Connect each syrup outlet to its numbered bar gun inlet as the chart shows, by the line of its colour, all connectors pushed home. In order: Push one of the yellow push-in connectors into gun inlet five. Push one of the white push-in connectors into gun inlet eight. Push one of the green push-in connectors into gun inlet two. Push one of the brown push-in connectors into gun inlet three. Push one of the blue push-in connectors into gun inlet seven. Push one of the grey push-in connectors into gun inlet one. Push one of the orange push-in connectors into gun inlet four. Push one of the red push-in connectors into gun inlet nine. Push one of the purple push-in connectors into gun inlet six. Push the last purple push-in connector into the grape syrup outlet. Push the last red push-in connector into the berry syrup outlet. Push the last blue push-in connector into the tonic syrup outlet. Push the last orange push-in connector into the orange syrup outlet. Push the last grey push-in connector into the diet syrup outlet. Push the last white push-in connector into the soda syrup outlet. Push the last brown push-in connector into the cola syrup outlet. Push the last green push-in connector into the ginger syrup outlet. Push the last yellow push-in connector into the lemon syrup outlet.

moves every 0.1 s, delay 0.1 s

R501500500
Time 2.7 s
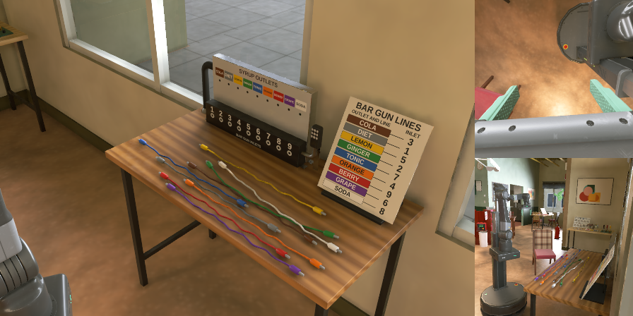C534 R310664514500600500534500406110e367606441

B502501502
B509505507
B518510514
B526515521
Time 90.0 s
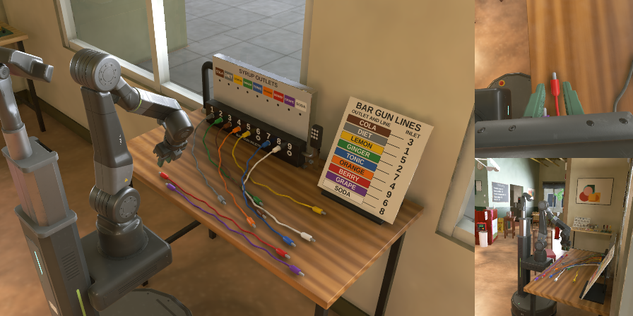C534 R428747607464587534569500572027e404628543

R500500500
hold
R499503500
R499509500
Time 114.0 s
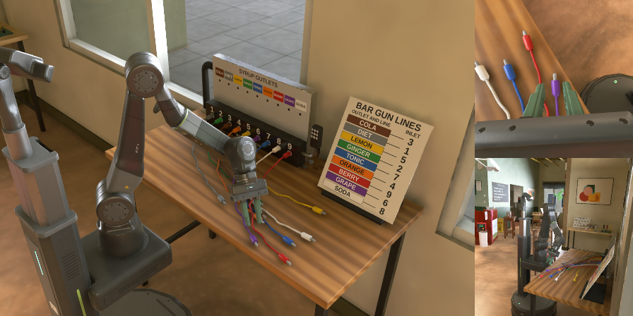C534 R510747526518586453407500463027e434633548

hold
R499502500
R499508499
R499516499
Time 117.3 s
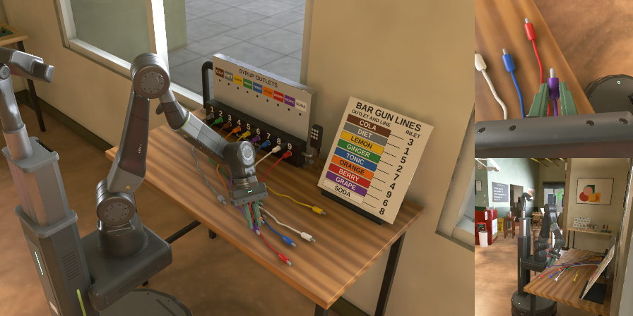C534 R511749531523587456411500455016e433633550

R506484531500481500500
R506487531500482500500
R506488531500482500500
R506488532500481500500
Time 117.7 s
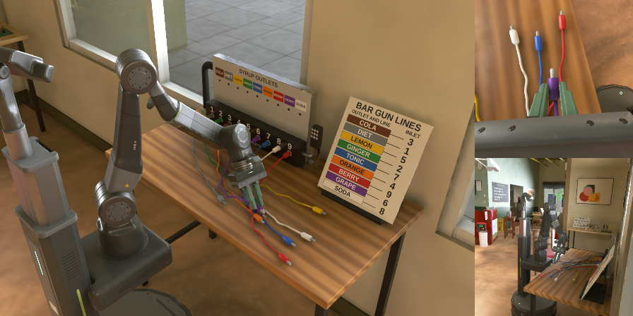C534 R514742544533587463426499432016e427631551

R506488532500481500500
R506488531501482500500
R506488531501482500500
R505487531500482500500
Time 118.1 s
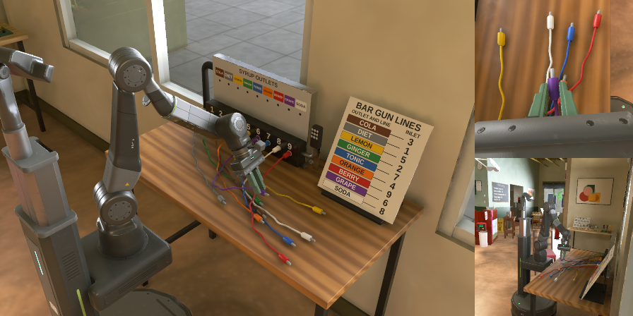C534 R517737558542587474448500415016e423631551

R505487532500481500500
R505488532501481500500
R505488531501482500500
R505488531500482500500
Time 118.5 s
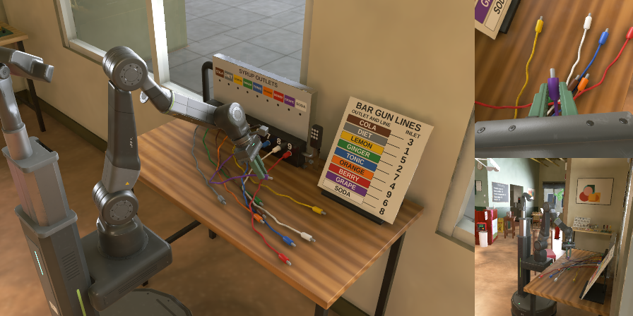C534 R519732572548587487474500404016e420630551

R504488532500482500500
R504488532501481500500
R504487532501481500500
R504487531500482500500
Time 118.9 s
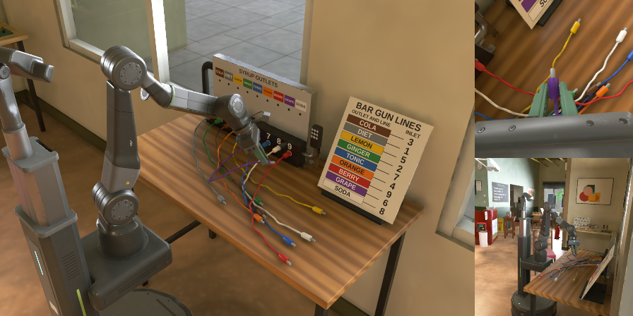C534 R521726586550587501501500400016e420630552

R504488532500482500500
R504488532500481500500
R504488531500481500500
R503487531501482500500
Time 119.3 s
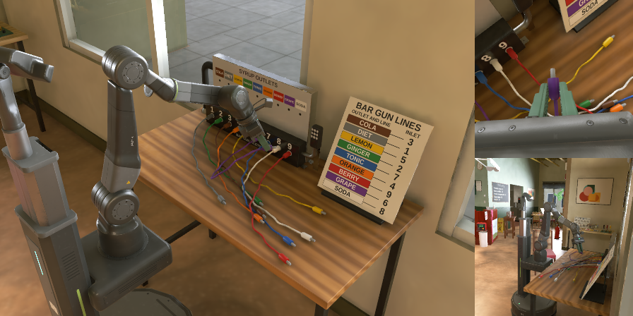C534 R523721600548587514529499404016e421631555

R503487531501482500500
R503488531500481500500
R503488532500481500500
R503487534500482500500
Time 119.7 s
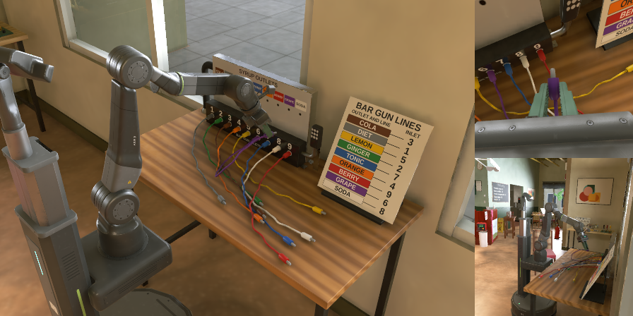C534 R524716614542587526554499416016e424632558

R506487539500483500500
R511489544501486500500
R518497544501491500500
R522504539
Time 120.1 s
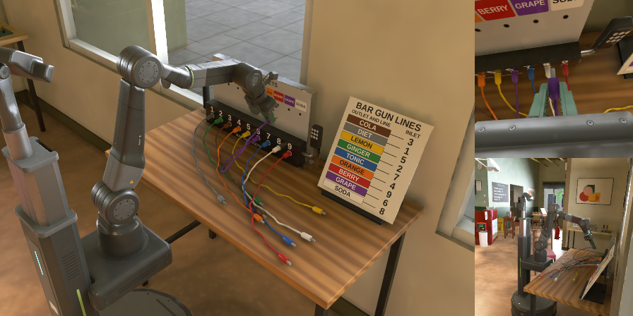C534 R528711631535587535572500430016e432636567

R520507528500499500500
R514505516
R506502506
hold
